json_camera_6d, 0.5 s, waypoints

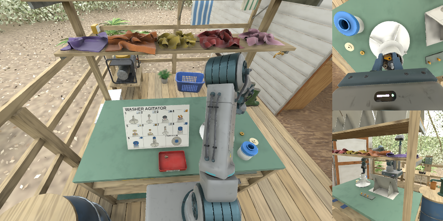R 382 47 796, -1 69 72, -98 -16 15, 27. Base. Camera 824, 0 -70 -71
{"arm": {"position": [0.382, 0.047, 0.796], "rotation": [-0.218, 0.702, -0.678, -0.976, -0.160, 0.147], "gripper": 0.027}, "base": [0.000, 0.000, 0.000]}

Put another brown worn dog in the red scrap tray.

{"arm": {"position": [0.380, 0.015, 0.780], "rotation": [-0.226, 0.700, -0.677, -0.974, -0.167, 0.153], "gripper": 0.030}, "base": [0.000, 0.000, 0.000]}
